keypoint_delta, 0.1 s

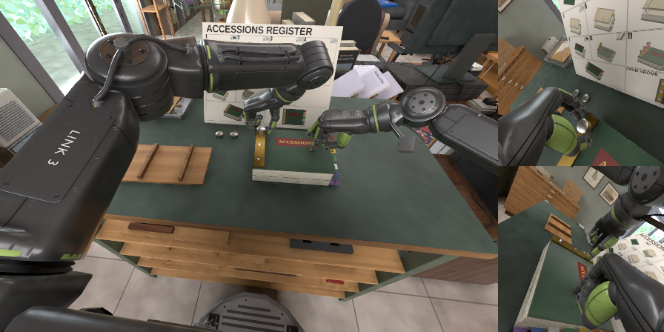R 171 362 379, -34 93 11, -88 -36 31, 0, tips 21 44 80, 17 48 124, 6 44 75, -10 40 66, -20 34 61. L 35 348 449, 0 100 0, 84 0 -54, 27, tips 15 -26 124, 24 -68 126, 7 -68 126, -10 -40 66, -21 -39 59. Base. Head 7 49. Camera 431, 0 75 66, 100 0 0

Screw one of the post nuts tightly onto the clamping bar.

R499511500503500498503501499t500500500i500500500m500499499r500500500l500500500 L500501500499501505502501493t500501500i500500500m500500500r500500500l501500500 B500500500
